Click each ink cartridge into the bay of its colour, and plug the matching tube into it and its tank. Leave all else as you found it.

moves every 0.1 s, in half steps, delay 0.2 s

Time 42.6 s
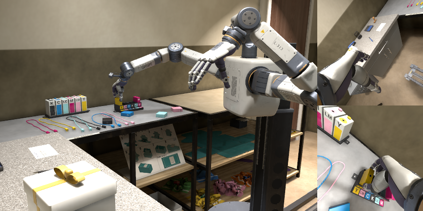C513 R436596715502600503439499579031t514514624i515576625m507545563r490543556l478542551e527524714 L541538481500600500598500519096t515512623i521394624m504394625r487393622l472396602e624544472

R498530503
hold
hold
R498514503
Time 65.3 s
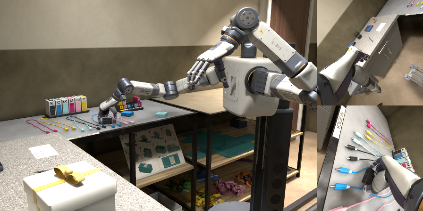C513 R430613643497598520401500484039t515510624i515584625m507544574r490540566l479539560e518579691 L540538482500600500598500519096t515512623i521394624m504394625r487393622l472396602e624544472

Ri500495500
Rt500498500i500495500
Ri500495500
Rt500501500i501498500
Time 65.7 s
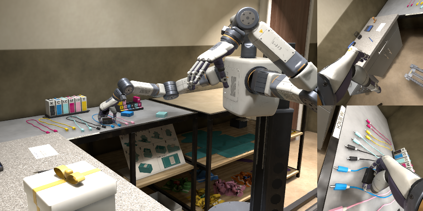C513 R430612643497598520401500484035t515513624i515581625m507544574r490540566l479539560e518579691 L540538482500600500598500519096t515512623i521394624m504394625r487393622l472396602e624544472

Rt500503500m500500499r500500499l500500499
Rt500504500r500500498
R499494502i500499500m500500498l500500498
R500484504
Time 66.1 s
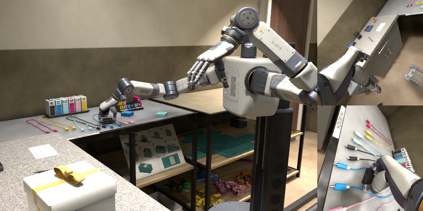C513 R430612643497598520401500484035t515511624i515579625m507544574r490540566l479539559e518579691 L540538482500600500598500519096t515512623i521394624m504394625r487393622l472396602e624544472

R498472512
R496466519
R495464525
R495468529
